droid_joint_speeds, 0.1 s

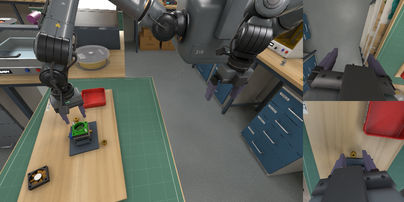R joints 9 124 -48 111 -46 20 -105, 256 -621 43, 0 0 -100, -44 90 0, 53. L joints 134 2 -105 115 -58 34 -152, 315 -58 181, 0 0 -100, 0 -100 0, 94. Torso joints 629. Base. Camera 665 -399 520, -70 15 -70, 15 99 7

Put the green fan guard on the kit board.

[0.16, 0.30, 0.20, 0.07, -0.24, 0.33, 0.35, 0.43, 0.00, 0.00, 0.00, 0.00, 0.00, 0.00, 0.00, 0.00, -0.001, 0.000, 0.000, 0.00]
